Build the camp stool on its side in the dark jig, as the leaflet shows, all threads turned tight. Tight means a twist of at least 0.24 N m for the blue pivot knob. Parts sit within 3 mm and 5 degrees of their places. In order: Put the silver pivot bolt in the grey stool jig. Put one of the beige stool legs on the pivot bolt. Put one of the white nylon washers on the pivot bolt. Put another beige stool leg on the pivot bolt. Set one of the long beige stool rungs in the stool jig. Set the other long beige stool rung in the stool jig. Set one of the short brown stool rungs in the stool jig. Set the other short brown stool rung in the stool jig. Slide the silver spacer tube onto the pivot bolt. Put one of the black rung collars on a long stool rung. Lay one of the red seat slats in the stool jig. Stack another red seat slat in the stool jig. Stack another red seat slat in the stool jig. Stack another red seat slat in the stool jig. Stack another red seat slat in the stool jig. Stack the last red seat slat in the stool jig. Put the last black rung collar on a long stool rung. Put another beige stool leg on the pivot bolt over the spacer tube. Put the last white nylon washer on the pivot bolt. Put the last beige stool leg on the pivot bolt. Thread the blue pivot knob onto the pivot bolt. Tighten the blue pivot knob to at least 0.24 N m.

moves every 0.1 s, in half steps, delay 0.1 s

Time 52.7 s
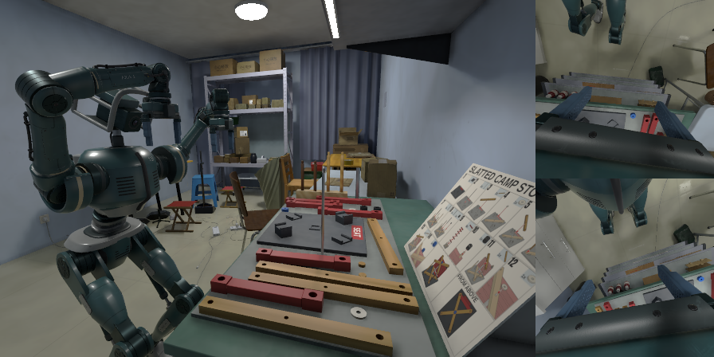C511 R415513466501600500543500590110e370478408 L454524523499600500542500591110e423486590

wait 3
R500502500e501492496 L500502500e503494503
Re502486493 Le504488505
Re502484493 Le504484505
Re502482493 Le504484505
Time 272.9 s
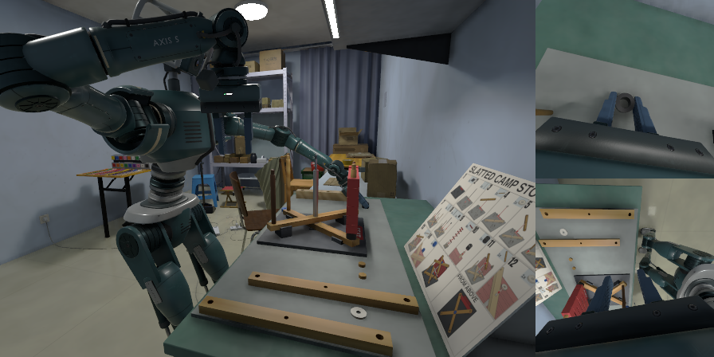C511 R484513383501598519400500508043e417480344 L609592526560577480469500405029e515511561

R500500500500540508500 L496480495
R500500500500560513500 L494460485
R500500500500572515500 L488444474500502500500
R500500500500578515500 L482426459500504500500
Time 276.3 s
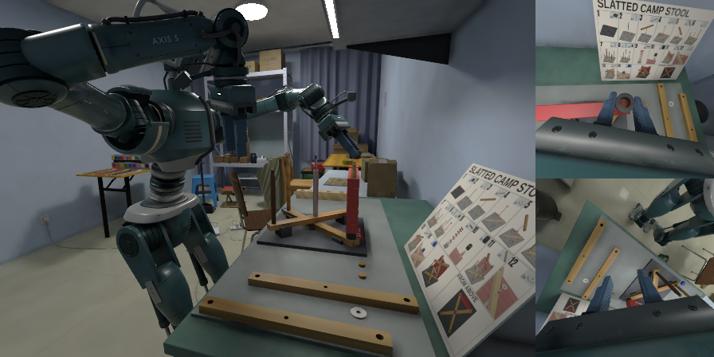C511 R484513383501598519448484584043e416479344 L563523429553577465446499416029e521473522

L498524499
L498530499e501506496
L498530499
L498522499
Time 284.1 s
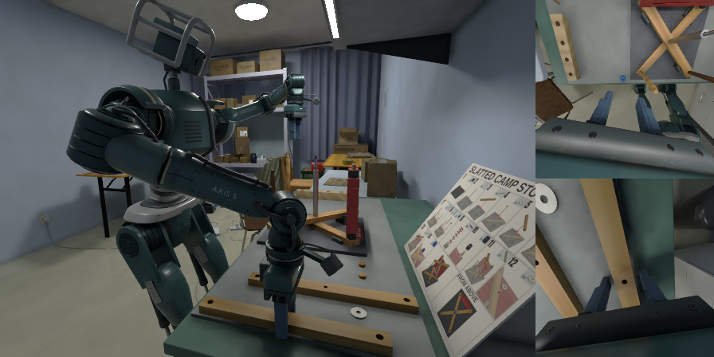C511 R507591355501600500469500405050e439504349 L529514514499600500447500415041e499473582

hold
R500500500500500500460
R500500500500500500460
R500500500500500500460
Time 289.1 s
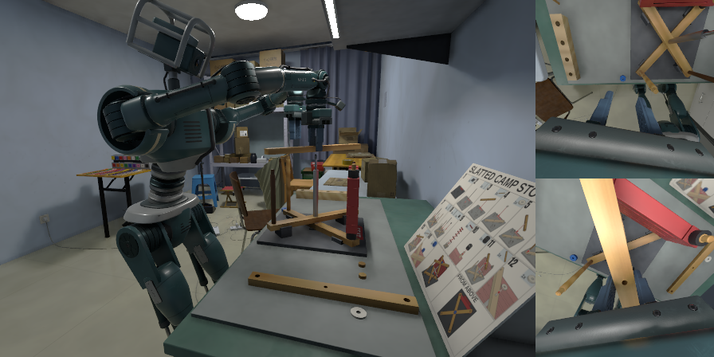C511 R540522465500600499539499408032e485474414 L529514514499600500447500415041e499473582

R500522500
R499528498
R500534500
R500536500
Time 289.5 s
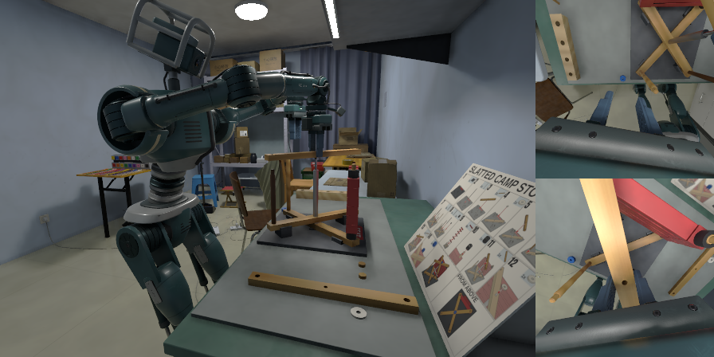C511 R540526465500600499539499408032e485477413 L529514514499600500447500415041e499473582

R498530501
R500522500
R500518500
R499518498498498501500e501502502
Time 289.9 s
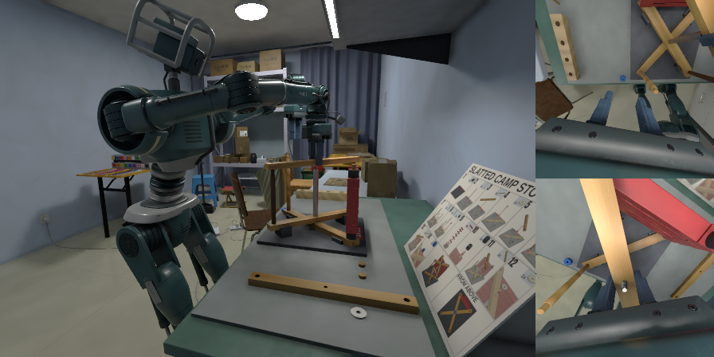C511 R540533465500600500539499408032e486480412 L529514514499600500447500415041e499473582

R499516498
R498512501
R498508501
hold
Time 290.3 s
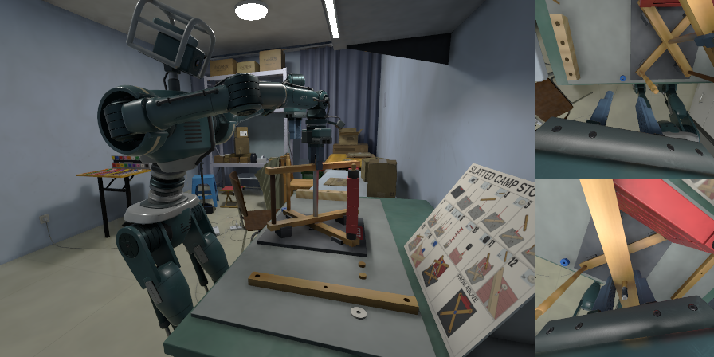C511 R540536465500600499539499408032e486481412 L529514514499600500447500415041e499473582

hold
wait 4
R500504500501500502511
hold
hold
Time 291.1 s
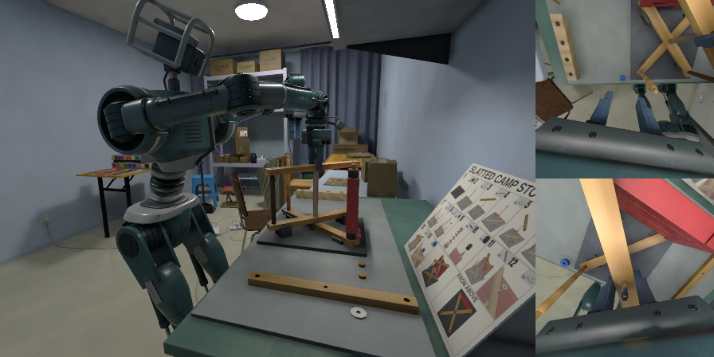C511 R540537465501600499539499408033e486481412 L529514514499600500447500415041e499473582

hold
hold
R500498500
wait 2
R500500500
R500496500
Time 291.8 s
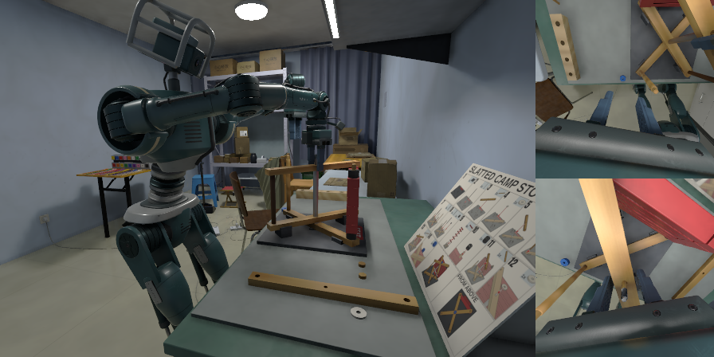C511 R540537465500600499539499408043e486481412 L529514514499600500447500415041e499473582

R500486500
R497470497500502500500
R493454492500504500500
R483452478499510498500
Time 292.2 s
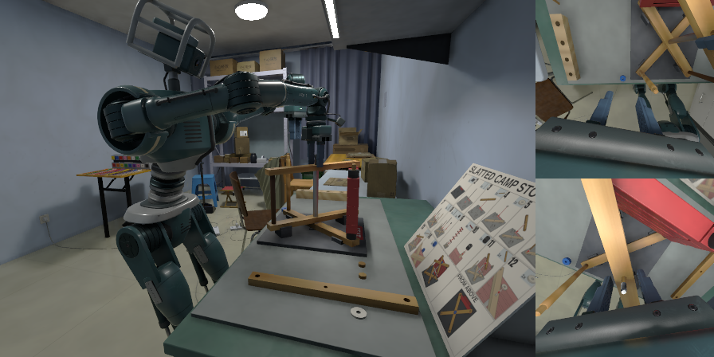C511 R539533465500600499538499408043e486480412 L529514514499600500447500415041e499473582

R472462460501520496500e483468440
R460480443503528495500e475474416
R450494429502534493500e467482401
R444504423500536494500e461488401
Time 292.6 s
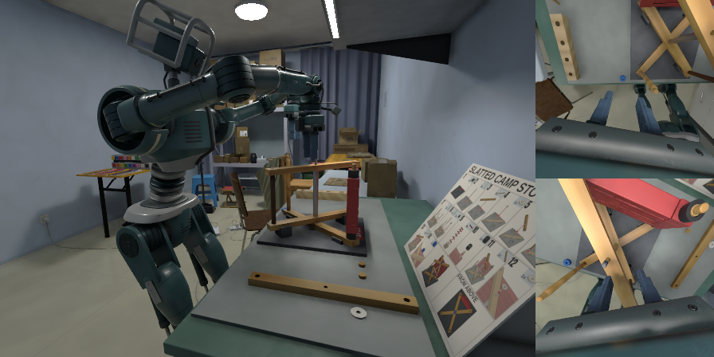C511 R533526455503600500523500403043e482474401 L529514514499600500447500415041e499473582

R444506423500538494500e454490405
R444516423500538494500e449496411
R444530423500538492500
R444542421498540494500
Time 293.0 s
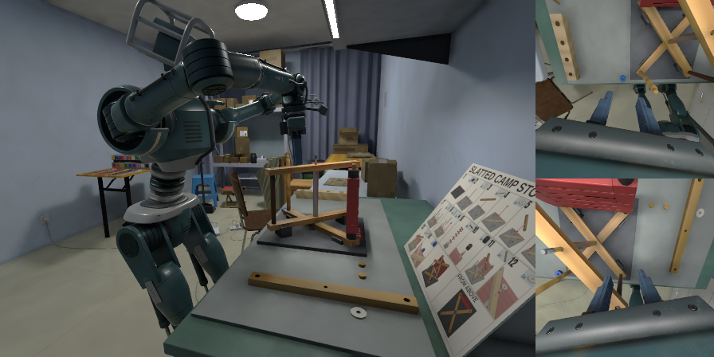C511 R521528439509600499496500400043e473472380 L529514514499600500447500415041e499473582

R443550419498540494500
R447556420498538492500
R452558420496538493500e441518440
R469558422496538495500e449518452
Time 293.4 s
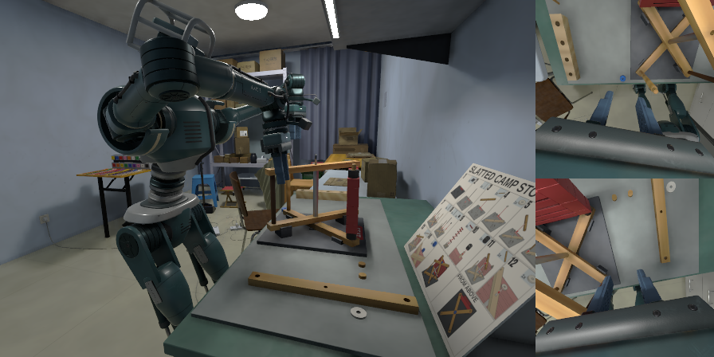C511 R510539421514599495468500405043e460476364 L529514514499600500447500415041e499473582

R494556421496538495500
R519556422496538493500
R542556421494538493500
R556556419494538493500
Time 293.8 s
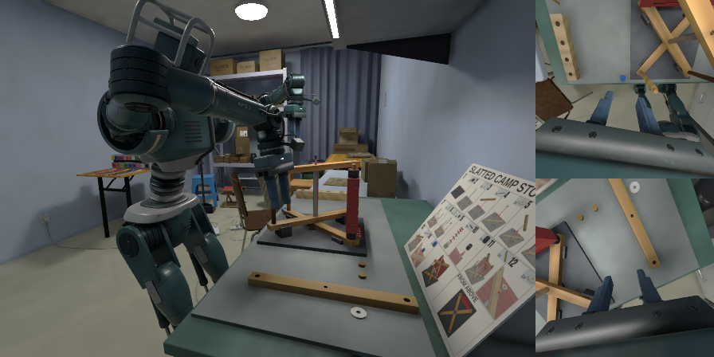C511 R510551405517598489443500418043e452481356 L529514514499600500447500415041e499473582

R562556419494538495500
R562556421494538495500
R563556423492538494500e528526517
R563554423492538494500e534524523
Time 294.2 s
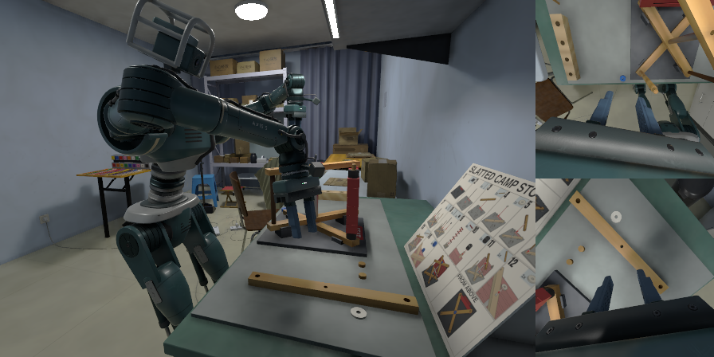C511 R523563388515597480422500438043e454488356 L529514514499600500447500415041e499473582

R562554421492538494500
R561554424493538496500
R561554424493538496500
R554552436493532496500
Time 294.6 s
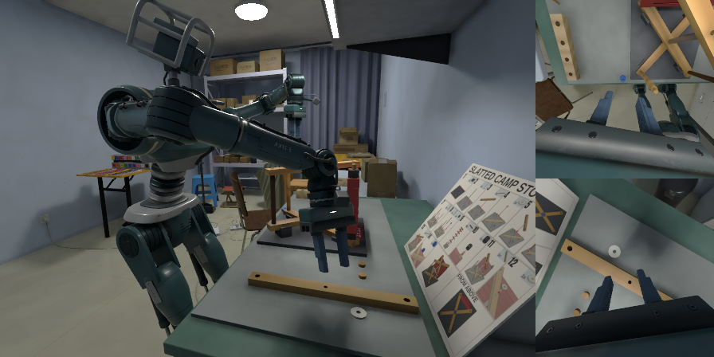C511 R536575371511595471408499462043e462495362 L529514514499600500447500415041e499473582

R542552450495524497500
R528542469497516497500
R518530482498508499500
R511516495498504499500
